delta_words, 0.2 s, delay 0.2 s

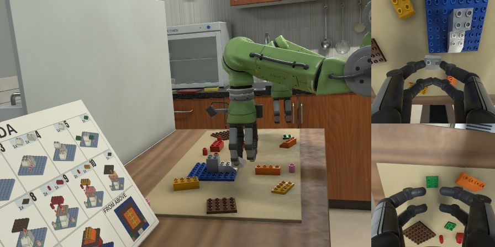R 311 304 1352, 0 100 0, -19 0 -98, 23, tips 18 -19 131, 18 20 131, -18 19 131, -18 -19 131. L 126 298 965, 0 100 0, 32 0 95, 25, tips 18 19 146, 18 -22 146, -18 -5 141, -18 5 141. Base. Camera 366, -2 20 98, 100 8 0

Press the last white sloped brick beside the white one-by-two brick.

R right 0 close 1t500500500i500500500m500500500r500500500 L left 22 up 3 away 59 ccw 4 close 15t500471485i500541477m500522486r500477487 B500500500
